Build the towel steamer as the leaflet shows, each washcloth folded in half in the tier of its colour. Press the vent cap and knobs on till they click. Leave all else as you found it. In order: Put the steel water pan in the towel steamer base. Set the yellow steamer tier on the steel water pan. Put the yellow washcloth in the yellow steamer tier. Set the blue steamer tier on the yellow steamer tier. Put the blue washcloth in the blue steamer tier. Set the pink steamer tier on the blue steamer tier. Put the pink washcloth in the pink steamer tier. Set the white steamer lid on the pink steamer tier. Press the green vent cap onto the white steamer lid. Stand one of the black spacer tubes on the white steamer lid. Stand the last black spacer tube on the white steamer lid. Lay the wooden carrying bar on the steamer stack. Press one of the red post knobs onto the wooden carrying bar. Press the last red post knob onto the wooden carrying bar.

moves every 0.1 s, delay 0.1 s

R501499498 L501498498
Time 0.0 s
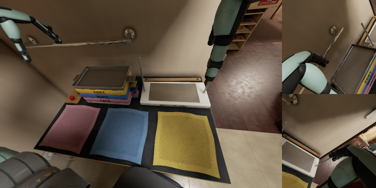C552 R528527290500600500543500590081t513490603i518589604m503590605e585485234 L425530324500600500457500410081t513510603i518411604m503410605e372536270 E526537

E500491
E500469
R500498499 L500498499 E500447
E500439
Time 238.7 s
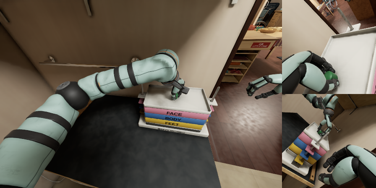C540 R605571325468594513416465542014t513526605i518553605m503553605e620559245 L534576335501600500431501428013t514473604i519448604m503446605e444548311 E514524

hold
hold
L498502500
L498501500
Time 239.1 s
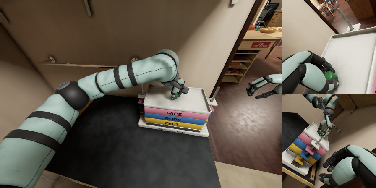C540 R605571325468594513416465542014t513526605i518553605m503553605e620559245 L534576335501600500431501428013t514473604i519448605m503446605e444548311 E514524

L499500500
L499499500
L498499499
hold
hold
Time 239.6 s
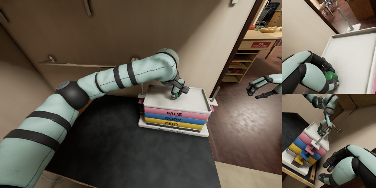C540 R605571325468594513416465542014t513526605i518553605m503553605e620559245 L533576334500600500431500428013t514473604i519448605m503446605e444548310 E514524

L498498499
L499496499
L499495499t502479492i498512496
L498496499t501483494i498509497m501507497
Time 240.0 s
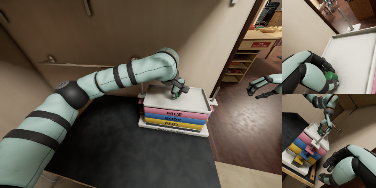C540 R605571325468594513416465542014t513526605i518553605m503553605e620559245 L533575334500600500431500428013t514473604i519448605m503446605e444547310 E514524

L498497499
Lt501482493i499511496m501508496
Lt502479492i499512495m501509496
Lt501482493i499510496
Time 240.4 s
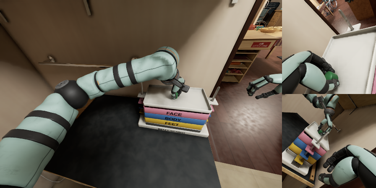C540 R605571325468594513416465542014t513526605i518553605m503553605e620559245 L533575334500600500431500428014t514473604i518448605m503446605e444547310 E514524

Lt502478491i499513495
L499499499t502476490i499515495m500510496
L499500499
L498501499t501479492i499512496
L498502499t501484495i499509497m501508497
hold
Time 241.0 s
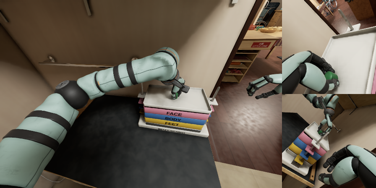C540 R605571325468594513416465542014t513526605i518553605m503553605e620559245 L533575334500600500431500428013t514473604i518448605m503446605e444547310 E514524

Lt501480493i500511496
Lt501477491i500513495m501509496
Lt502475489i499514494m501510496
Lt501481493i499510496m501508497
Lt500494498i499503499m500503499
Lt500501500i500499500m500499500
Lt500502500i500499500m500499500
Lt500502500i500498500m500498500
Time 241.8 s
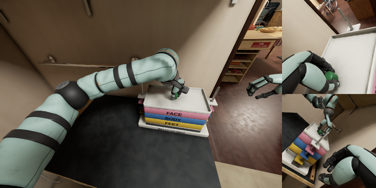C540 R605571325468594513416465542014t513526605i518553605m503553605e620559245 L533576334500600500431500428017t514475604i518446605m503445605e444548310 E514524

Lt500502500i500498500m500498500
Lt500506500i500494500m500494500
Lt499508500i500492500m500493500
Li500494500m500495500
Lt499504500
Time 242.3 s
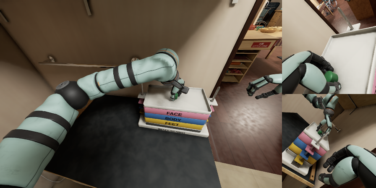C540 R605571325468594513416465542014t513526605i518553605m503553605e620559245 L533576334500600500431500428030t513481604i518440605m503438605e444548310 E514524

hold
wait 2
L499489499
L497480498500499500500
L490475492500498500500
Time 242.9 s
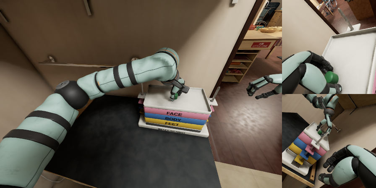C540 R605571325468594513416465542014t513526605i518553605m503553605e620559245 L533574334500600500431500428034t513484604i518438605m503437605e444547310 E514524

L481474486500498500500
L472481481500497500500
L466490478500495500500
L462495479500495500500
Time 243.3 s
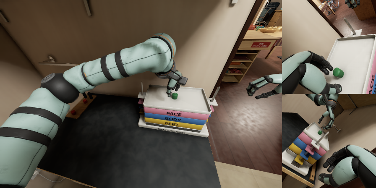C540 R605571325468594513416465542014t513526605i518553605m503553605e620559245 L526565329500600500433500426034t513484604i518438605m503437605e437540310 E514524

L460497482499495501500
L458498488499495501500
L458499495499495501500
L457502501499495500500
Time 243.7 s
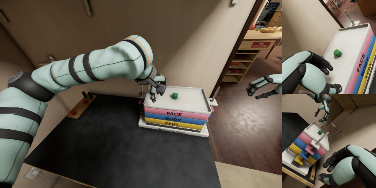C540 R605571325468594513416465542014t513526605i518553605m503553605e620559245 L509564322500600501439501421034t513484604i518438605m503437605e422536306 E514524

L457503507499495500500
L457503509499495501500
L458503509500495501500
L459503510500495501500
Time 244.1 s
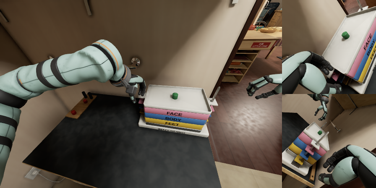C540 R605571325468594513416465542014t513526605i518553605m503553605e620559245 L491565325500600500445500416034t513484604i518438605m503437605e405537299 E514524

L459502510500495500500
L459502510500495500500
L459503510500495500500
L460505512500495501500
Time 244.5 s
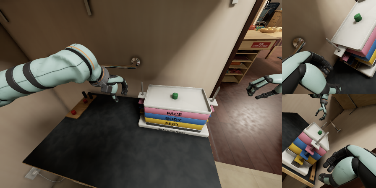C540 R605571325468594513416465542014t513526605i518553605m503553605e621559245 L473567330500600500452500412034t513484604i518438605m503437605e391537289 E514524

L461507514500495501500
L462509516500496500500
L464510518500496500500
L465512519500496500500
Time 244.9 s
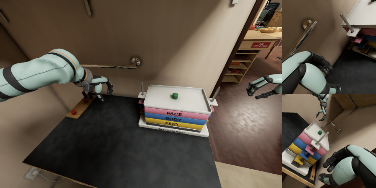C540 R605571325468594513416465542014t513526605i518553605m503553605e621559245 L456571336500600500458500409034t513484604i518438605m503437605e382535278 E514524

L466513520500496500500
L466513520501496501500
L467513520501496501500
L466513520500496500500
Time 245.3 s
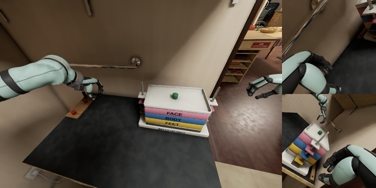C540 R605571325468594513416465542014t513526605i518553605m503553605e621559245 L442577346500600500463500407034t513484604i518438605m503437605e378535273 E514524

L466513520500496500500
L466513520501496500500
L467513520501496501500
L467513520500496501500
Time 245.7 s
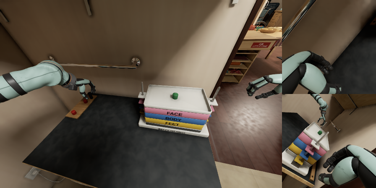C540 R605571325468594513416465542014t513526605i518553605m503553605e621559245 L427583355501600500469500405034t513484604i518438605m503437605e377537271 E514524

L467513520500496500500
L468513522501496500500
L472513525501497501500
L479511530
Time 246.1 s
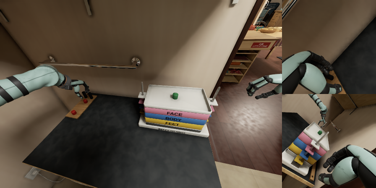C540 R605571325468594513416465542014t513526605i518553605m503553605e621559245 L412590365501600500474500403034t513484604i518438605m503437605e378541274 E514524

L486511535
L492511538501499500500
L497512536
L500514522
